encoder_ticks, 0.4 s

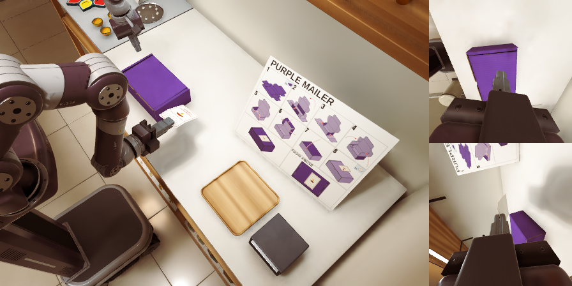R joints -2 45 63 96 -7 -100 87, 451 -146 149, 96 16 -24, -24 -3 -97, 0. L joints -1 40 26 77 3 32 75, 539 176 173, 10 -3 -99, 97 -22 11, 0. Torso joints 811. Base. Camera 249 -635 917, 30 39 -87, 78 -62 -1
2023,2560,2760,3142,1966,913,3042,0,2038,2499,2345,2919,2082,2407,2907,0,811,0,0,2048

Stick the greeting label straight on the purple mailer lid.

1701,2601,2712,3060,2312,982,3143,0,2034,2516,2334,2894,2086,2410,2908,0,811,0,0,2048
